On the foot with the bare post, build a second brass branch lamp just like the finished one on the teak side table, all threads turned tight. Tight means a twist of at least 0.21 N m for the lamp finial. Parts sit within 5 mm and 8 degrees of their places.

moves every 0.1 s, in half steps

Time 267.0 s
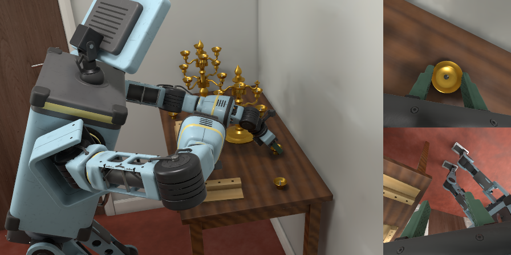C530 R480712521473595516439496421060e483648437 L568765642554581522538499408045e464703643

L502440499
L503406500
L500388500e501454538
L500372500e504444536
L500370503498498501500e505444527
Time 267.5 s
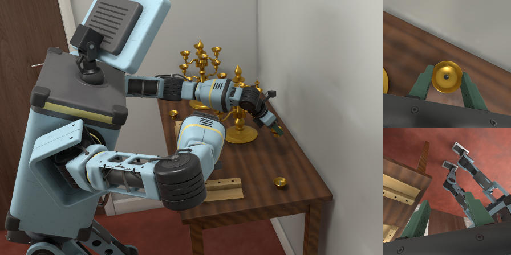C530 R480712521472595516439496421060e483648437 L568740642555581522538499408045e464693652

L499370508498492501500e510444518
L498370517501486502500e515442508
L498370523501480502500e517438499
L495372528501476502500e518434493
L492374538501474502500
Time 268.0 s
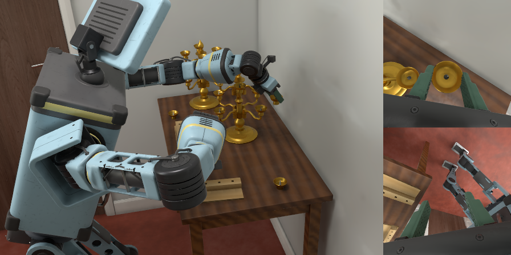C530 R480712521473595516439496421060e483648437 L567706646550581529551500414045e467677654

L488380549501472502500
L487392566500472503500
L482406582501472502500
L475444601501474502500
L470486614501474502500
